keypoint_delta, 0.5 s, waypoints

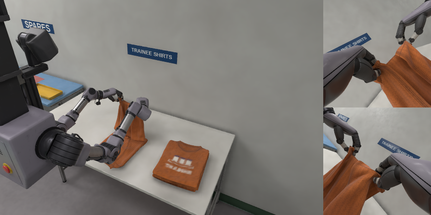R -134 833 1326, -9 77 64, -11 -64 76, 0, tips 15 45 122, 22 60 126, 5 59 125, -11 53 122, -30 54 109. L -276 832 1409, 57 77 29, -68 64 -35, 0, tips 15 -45 121, 22 -60 125, 5 -58 125, -11 -53 122, -30 -55 109. Base. Camera 1900, 1 53 85, 100 -2 0

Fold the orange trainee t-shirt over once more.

R501472502t503522489i499483493m500491496r500500500l500500500 L501472501t503479489i499516494m500507496r500500500l500500500 B500500500
